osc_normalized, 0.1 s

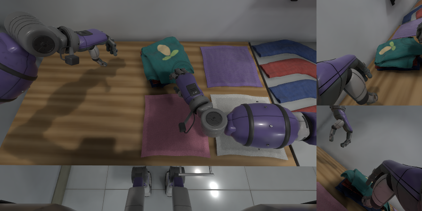R 446 -64 828, 62 25 -74, 69 28 67, 29, tips 14 25 124, 21 69 126, 4 69 125, -13 70 122. L 516 186 893, 15 -9 -99, -83 53 -17, 40, tips 15 -19 125, 21 -74 126, 4 -74 126, -13 -75 122. Base. Head 0 66. Camera 155 0 1262, 41 0 -91, 0 -100 0

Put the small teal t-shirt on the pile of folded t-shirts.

[0.002, 0.002, 0.000, 0.000, 0.000, 0.000, 0.39, 0.000, 0.000, 0.000, 0.000, 0.000, 0.000, 0.000, 0.000, 0.000, 0.000, 0.000, 0.000, 0.000, 0.000, 0.000, 0.000, 0.000, 0.000, 0.17, 0.000, 0.000, 0.000, 0.000, 0.000, 0.000, 0.000, 0.000, 0.000, 0.000, 0.000, 0.000, 0.000, 0.000, 0.000, 0.000, 0.000]
